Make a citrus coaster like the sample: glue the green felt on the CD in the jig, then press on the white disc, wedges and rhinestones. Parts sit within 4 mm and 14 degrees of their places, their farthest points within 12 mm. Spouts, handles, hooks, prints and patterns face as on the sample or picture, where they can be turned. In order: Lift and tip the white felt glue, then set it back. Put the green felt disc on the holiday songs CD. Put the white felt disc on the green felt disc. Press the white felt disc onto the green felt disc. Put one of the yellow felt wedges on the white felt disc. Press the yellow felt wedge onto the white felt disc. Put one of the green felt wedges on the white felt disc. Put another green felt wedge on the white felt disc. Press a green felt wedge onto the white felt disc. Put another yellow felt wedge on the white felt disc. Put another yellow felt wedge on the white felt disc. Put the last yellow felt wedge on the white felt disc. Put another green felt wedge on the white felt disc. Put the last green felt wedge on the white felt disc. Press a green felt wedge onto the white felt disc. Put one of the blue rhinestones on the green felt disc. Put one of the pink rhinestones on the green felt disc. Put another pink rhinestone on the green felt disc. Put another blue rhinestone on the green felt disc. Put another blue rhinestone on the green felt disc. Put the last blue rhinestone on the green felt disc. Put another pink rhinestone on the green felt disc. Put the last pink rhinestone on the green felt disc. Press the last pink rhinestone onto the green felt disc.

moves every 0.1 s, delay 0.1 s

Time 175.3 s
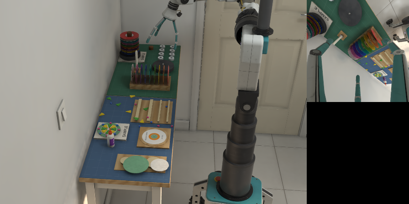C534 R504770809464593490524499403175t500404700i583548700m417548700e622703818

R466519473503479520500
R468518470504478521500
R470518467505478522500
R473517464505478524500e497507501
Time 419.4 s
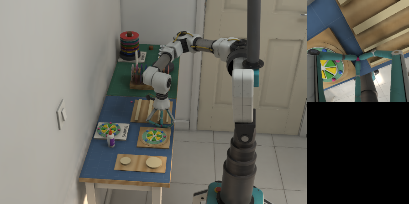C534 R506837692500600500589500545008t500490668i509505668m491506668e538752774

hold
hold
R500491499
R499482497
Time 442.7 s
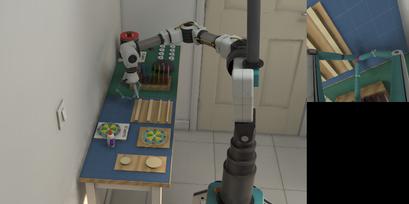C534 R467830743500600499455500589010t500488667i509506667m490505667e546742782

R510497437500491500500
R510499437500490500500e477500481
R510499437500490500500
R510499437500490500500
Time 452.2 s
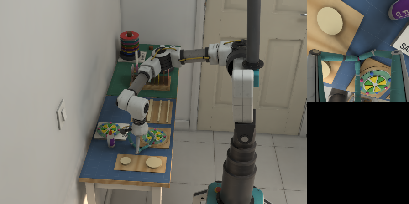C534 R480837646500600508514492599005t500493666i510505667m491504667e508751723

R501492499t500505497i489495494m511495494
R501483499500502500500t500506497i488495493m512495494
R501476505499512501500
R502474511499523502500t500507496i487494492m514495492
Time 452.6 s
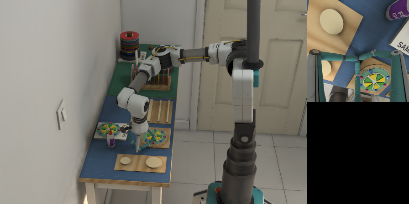C534 R480834646501600508516492598005t500493666i509505667m491504668e508749723

R503481518499533502500
R504491521499538502500t500508495i485493491m515494491
R504498522498541502500
R504500522498542502500t500509495i484492490m517493490
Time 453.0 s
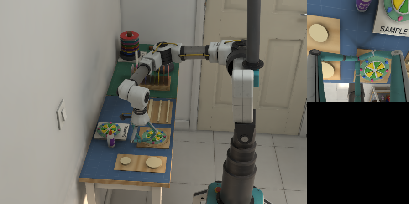C534 R481828652501600506554495584005t500493666i509505667m491504667e510747731

R504500522498542502500
R504500522499542502500t500510494i483491489m518493489
R504500522499542501500t500511493i482491488m519492488
R504500522499542501500i481490487m520492487
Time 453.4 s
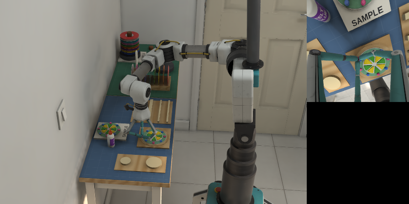C534 R482828661500600503590498544005t500494666i509505667m491504667e513749740

R504501520498539501500
R504502518499534501500t500512492i480489486m521491486
R503507512499524500500
R502512506500513500500t500513492i478489485m523491485
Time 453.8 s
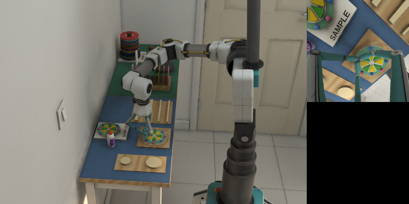C534 R483829668500600501600500499005t500494666i509505667m491504667e518751749

R501514501500505500500
R500511500t500514491i477488484m524490484
Rt500515491i476488483m525490483
R501502499500500500500
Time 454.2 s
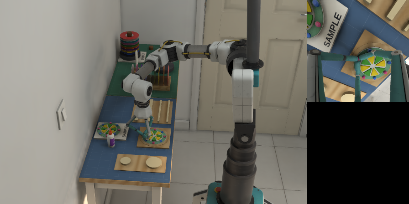C534 R484834669500600500600500491005t500494666i509506667m491504667e519754750

Rt500516490i475487482m526489482
Rt500516489i475486481m527488481
Ri474486480m527488480
Rt500513492i479489486m522491486
Rt500505497i492496496m508496496
Rt500499500i500500501m500500501
Ri501501500m499501500
Rt500498500
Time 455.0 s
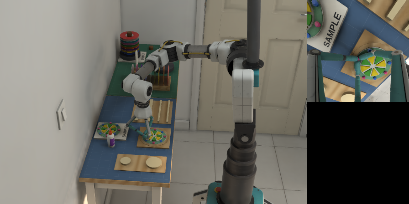C534 R484834669500600500600500491006t500493666i509505667m491504667e519754750

Ri501501500
R501499499m499501500
R501494499
R501489499500500499500
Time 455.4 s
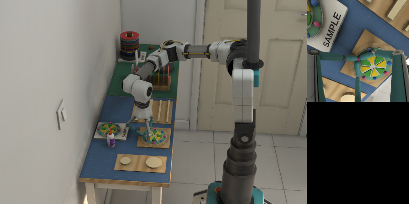C534 R484834669500600500600500491009t500492666i510506667m490506667e519754750

R505490499499500495500t500499500i499500500
R508495499499500490500t500498501i499499500
R507502499t500498501
R504506499500500495500t500498501
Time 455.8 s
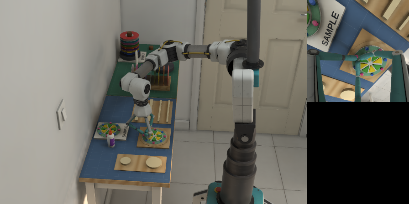C534 R486832669508600499599492491009t500490666i510506667m490506667e519754750

R502505499t500499501
Rt500499501
R502497499
R502493499t500498502
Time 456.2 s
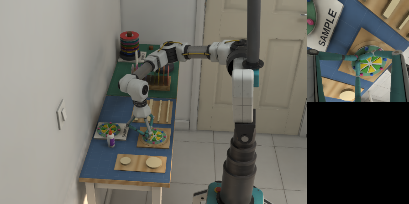C534 R486833669510599499599490491009t500490666i509506667m490506667e519755749

R501493499t500498502
hold
Rt500500499
Rt500501499
hold
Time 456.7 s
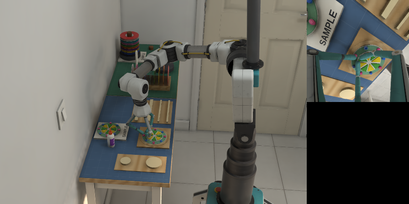C534 R486831669511599499599489491010t500488667i509506667m490506667e519754749

R501497499t500497500i503502500m498501500
R501486499t500491500i508505500m493504500
R502472499t500486500i513507500m488507500
R506456500500500501500t500487500i512507500m488507500
R514446503500500502500
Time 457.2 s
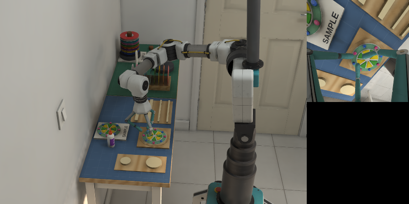C534 R487825669510599499599490491033t500477667i520511667m481511667e518752749

R527445506501500504500
R538450509501500505500e510472523
R543456510501500505500
R541461510501500504500
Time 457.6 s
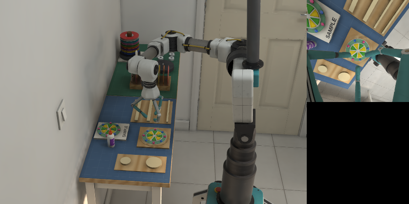C534 R496806672505600500599495491044t500472667i525514667m475514667e520743755

R532470508501500503500
R522480505
R511490502500500501500
hold
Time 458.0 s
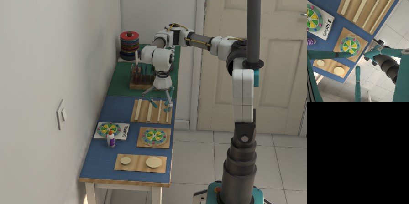C534 R507796675500600500600500491044t500472667i525514667m475514667e523736760

hold
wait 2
R501499498
hold
hold
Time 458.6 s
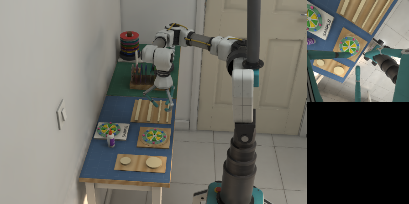C534 R507796675500600500600500491044t500472667i525514667m475514667e524735761

hold
hold
hold
hold
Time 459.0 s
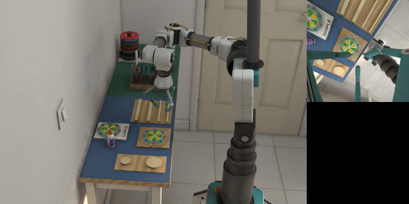C534 R507796675500600500600500491044t500472667i525514667m475514667e524735761

hold
hold
hold
hold
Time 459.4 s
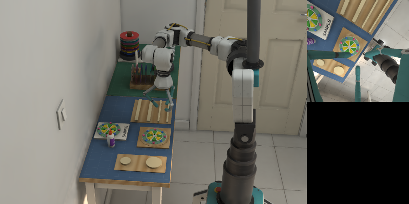C534 R507796675500600500600500491044t500472667i525514667m475514667e524735761

done
